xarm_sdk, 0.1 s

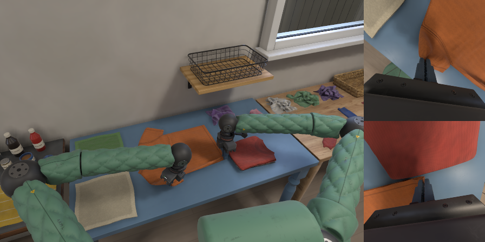R 637 -313 810, -6 0 -100, -100 6 6, 4. L 566 6 853, 19 17 -97, 48 -88 -6, 3. Base. Camera -35 186 1714, 72 -29 -64, -38 -93 -1
right.set_servo_cartesian([636.8, -313.5, 809.6, 176.6, -0.2, -93.5])
right.set_gripper_position(29)
left.set_servo_cartesian([565.8, 6.1, 853.3, -176.5, -14.3, 27.6])
left.set_gripper_position(25)
base.move(0.0, 0.0, 0.0)

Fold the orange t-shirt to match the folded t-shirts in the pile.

right.set_servo_cartesian([641.8, -314.6, 814.8, 174.8, -0.1, -93.6])
right.set_gripper_position(12)
left.set_servo_cartesian([583.3, 5.6, 874.0, -175.1, -12.0, 27.2])
left.set_gripper_position(6)
